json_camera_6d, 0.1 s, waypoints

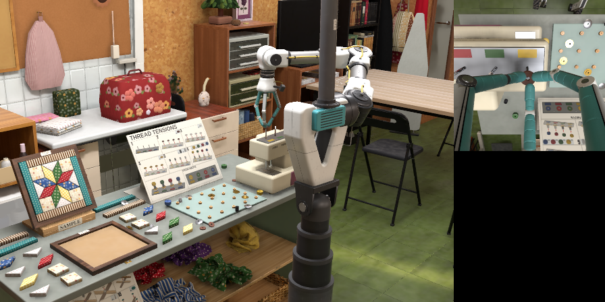R 164 -113 2394, -1 95 32, -96 8 -27, 10, tips 0 -13 199, 10 5 199, -9 6 199. Base. Camera 1717, 1 -95 -32
{"arm": {"position": [0.164, -0.113, 2.394], "rotation": [0.277, 0.307, -0.911, -0.961, 0.079, -0.265], "gripper": 0.010, "thumb": [0.000, -0.013, 0.199], "index": [0.010, 0.005, 0.199], "middle": [-0.009, 0.006, 0.199]}, "base": [0.000, 0.000, 0.000]}

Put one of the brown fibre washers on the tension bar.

{"arm": {"position": [0.165, -0.106, 2.396], "rotation": [0.277, 0.307, -0.911, -0.961, 0.078, -0.266], "gripper": 0.000, "thumb": [0.000, -0.003, 0.196], "index": [-0.003, -0.002, 0.194], "middle": [0.002, -0.001, 0.194]}, "base": [0.000, 0.000, 0.000]}
